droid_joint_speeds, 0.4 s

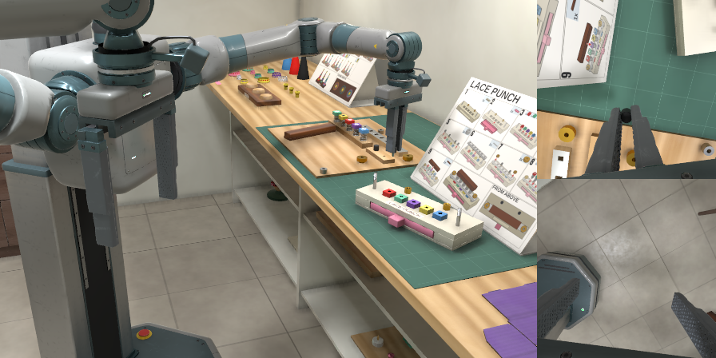R joints -1 117 21 119 -58 93 -145, 400 -450 1072, 0 0 -100, 0 -100 0, 128. L joints 100 61 -96 97 -85 92 3, 595 430 890, 0 0 -100, -55 -84 0, 14. Torso joints 583. Base. Camera 774 -987 1382, -32 86 -39, 94 35 0

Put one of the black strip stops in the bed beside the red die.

[0.00, -0.01, -0.01, 0.01, -0.01, -0.01, 0.01, 0.00, -0.02, -0.44, 0.02, -0.10, 0.04, -0.04, 0.34, 1.00, 0.006, 0.000, 0.000, 0.000]
